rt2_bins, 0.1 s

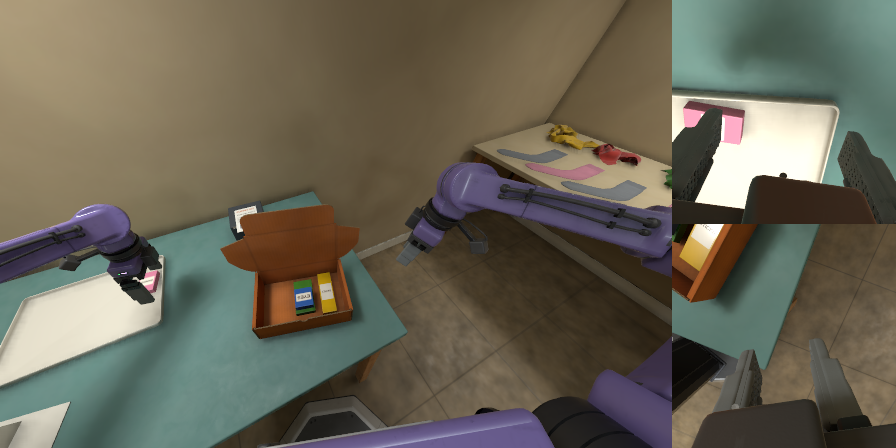R 426 -217 202, 6 25 -97, 76 -64 -11, 40. L 479 436 110, -4 12 -99, -98 -21 1, 93. Base. Camera 130 -9 637, 68 -8 -72, -12 -99 0

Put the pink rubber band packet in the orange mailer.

0 128 128 128 128 128 128 147 139 144 121 129 128 130 3 128 128 128
